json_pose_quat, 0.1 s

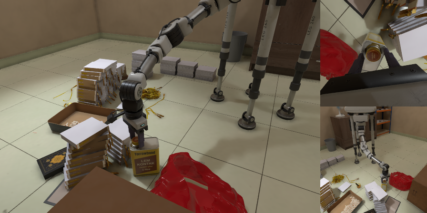R 782 317 177, -1 -1 -100, 36 -93 0, 58. Camera 859 970 720, -23 -83 -51, -96 28 -2
{"arm": {"position": [0.782, 0.317, 0.177], "rotation": [0.003, 0.983, 0.183, -0.006], "gripper": 0.058}}

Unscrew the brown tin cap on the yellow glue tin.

{"arm": {"position": [0.783, 0.317, 0.180], "rotation": [0.003, 0.985, 0.175, -0.006], "gripper": 0.062}}
